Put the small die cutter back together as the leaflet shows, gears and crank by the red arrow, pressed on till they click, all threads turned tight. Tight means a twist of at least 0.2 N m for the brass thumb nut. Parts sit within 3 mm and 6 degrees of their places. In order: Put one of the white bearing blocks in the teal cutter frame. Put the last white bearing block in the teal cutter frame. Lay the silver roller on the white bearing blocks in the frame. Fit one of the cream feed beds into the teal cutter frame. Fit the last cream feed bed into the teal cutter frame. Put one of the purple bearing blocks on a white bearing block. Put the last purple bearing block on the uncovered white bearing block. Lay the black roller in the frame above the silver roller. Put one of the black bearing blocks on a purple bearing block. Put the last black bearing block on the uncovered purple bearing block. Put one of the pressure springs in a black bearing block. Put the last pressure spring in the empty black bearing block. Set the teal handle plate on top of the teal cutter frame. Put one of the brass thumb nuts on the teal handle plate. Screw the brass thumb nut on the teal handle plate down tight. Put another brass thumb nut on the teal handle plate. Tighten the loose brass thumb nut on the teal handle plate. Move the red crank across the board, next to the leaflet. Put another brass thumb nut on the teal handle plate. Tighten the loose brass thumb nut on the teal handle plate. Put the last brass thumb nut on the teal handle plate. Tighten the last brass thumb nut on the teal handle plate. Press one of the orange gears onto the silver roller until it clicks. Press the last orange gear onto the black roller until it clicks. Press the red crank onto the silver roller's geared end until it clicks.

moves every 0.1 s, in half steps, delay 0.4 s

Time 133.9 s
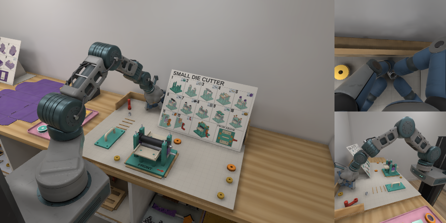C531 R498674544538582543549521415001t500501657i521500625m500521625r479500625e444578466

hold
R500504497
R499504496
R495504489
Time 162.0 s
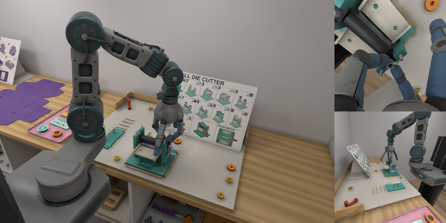C531 R506644430499600497593500463010t500485657i598500656m500514657r401500655e445544417

hold
hold
R500504500
R500508500t500503499m500493497r501500500
Rt500501500m500498499
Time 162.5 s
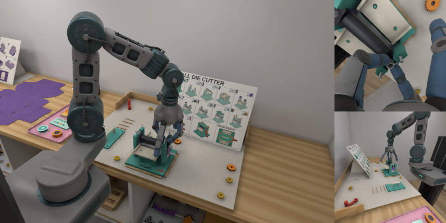C531 R506645430499600497593500463010t500485657i598500656m500514657r401500655e445544417

Rt500499500m500501500r499500500
Rt500497500m500503500r499500500
Rt500495500m500505500
Rt500493500i513500493m500507500r488500493
Rt500493500i515500491r485500491
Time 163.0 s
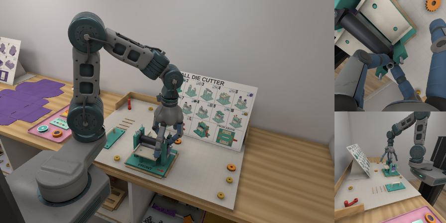C531 R506646430499600497593500463011t500485657i598500656m500514657r402500655e446544417

Rt500494500i515500491m500503500r483500489
Ri513500490r486500490
Ri512500491r489500491
Rt500499501i509500492r493500494
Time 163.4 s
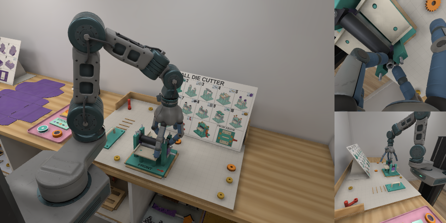C531 R506646430499600497593500463020t500480657i600500655m500519657r399500654e446544417

Rr496500496
Rt500500501
hold
R500490500t500501500
